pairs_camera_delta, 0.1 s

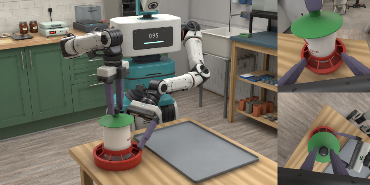R -84 59 1412, 3 95 32, 54 -29 79, 43. L -45 186 1500, -47 80 -36, -77 -18 61, 124. Base. Camera 708, -3 -95 -32

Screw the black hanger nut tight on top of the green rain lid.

R: position x=-1 y=+0 z=+0 rotation rx=-1.1 ry=-20.3 rz=-7.0 | L: position x=+1 y=+4 z=+1 rotation rx=+0.4 ry=+0.0 rz=-0.4 | base forward=+0 left=+0 turn_left=+0.0
